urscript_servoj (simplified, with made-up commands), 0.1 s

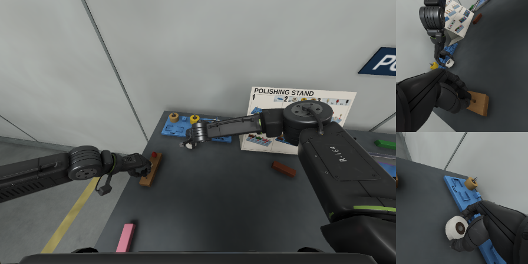R joints 87 17 -112 95 44 -54 79, 533 34 30, 0 0 -100, 93 37 0, 45, tips 12 10 104, 20 68 105, 5 68 105, -9 36 47, -18 35 43. L joints 90 84 -115 138 66 -37 8, 356 213 69, 0 0 -100, -62 78 0, 12, tips 13 -28 104, 20 -53 105, 5 -52 104, -8 -35 47, -18 -35 43. Torso joints 740. Base. Head 0 48. Camera 132 2 558, 67 0 -74, 0 -100 0
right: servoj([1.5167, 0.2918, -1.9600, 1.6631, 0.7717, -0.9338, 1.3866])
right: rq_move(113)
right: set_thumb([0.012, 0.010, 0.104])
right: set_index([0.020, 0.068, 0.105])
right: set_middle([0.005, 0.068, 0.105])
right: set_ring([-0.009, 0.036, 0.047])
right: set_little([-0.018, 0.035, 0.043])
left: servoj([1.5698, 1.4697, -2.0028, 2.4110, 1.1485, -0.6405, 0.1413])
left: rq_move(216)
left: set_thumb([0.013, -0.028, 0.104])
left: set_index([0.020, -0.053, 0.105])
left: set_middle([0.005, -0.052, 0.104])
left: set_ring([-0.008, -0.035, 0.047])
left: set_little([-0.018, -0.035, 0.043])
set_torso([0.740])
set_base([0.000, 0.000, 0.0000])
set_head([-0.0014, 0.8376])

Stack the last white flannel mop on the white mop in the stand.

right: servoj([1.5419, 0.2998, -1.9473, 1.6826, 0.8017, -0.9490, 1.3727])
right: rq_move(160)
right: set_thumb([0.013, 0.022, 0.103])
right: set_index([0.019, 0.062, 0.105])
right: set_middle([0.005, 0.064, 0.105])
right: set_little([-0.018, 0.035, 0.044])
left: servoj([1.6003, 1.4856, -1.9804, 2.4282, 1.2022, -0.6762, 0.1202])
left: rq_move(255)
left: set_thumb([0.014, -0.041, 0.099])
left: set_index([0.019, -0.045, 0.103])
left: set_middle([0.005, -0.046, 0.102])
